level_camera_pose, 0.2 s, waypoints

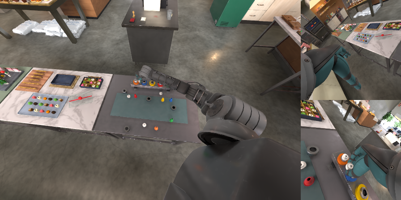R -93 711 577, 0 100 0, -46 0 89, 22, tips 15 28 124, 23 65 125, 6 66 126, -10 43 56. L -487 382 -119, 0 100 0, 86 0 -50, 96, tips 15 12 123, 21 -106 124, 4 -106 125, -13 -107 122. Base. Head -60 62. Camera 819, 0 88 47, 100 0 0
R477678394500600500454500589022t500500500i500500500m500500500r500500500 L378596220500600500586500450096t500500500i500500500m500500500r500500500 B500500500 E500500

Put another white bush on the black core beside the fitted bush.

R483680399500600501455500589008t501511497i500495498m500494498 L378595220500600500586500450096
